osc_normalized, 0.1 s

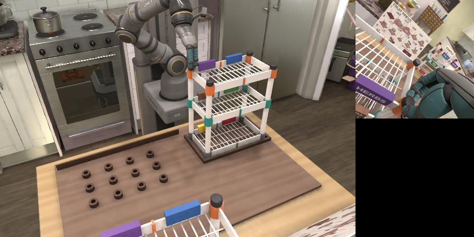R 429 -105 297, 0 0 -100, 96 -27 0, 13, tips 12 25 104, 20 51 105, 6 51 105. Base. Camera 1145 -474 663, -75 33 -57, 43 90 -3

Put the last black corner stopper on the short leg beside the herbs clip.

[0.000, 0.000, 0.000, 0.000, 0.000, 0.000, 0.74, -0.006, -0.044, 0.006, 0.000, 0.019, 0.000, 0.005, 0.019, 0.006, 0.000, 0.000, 0.000]
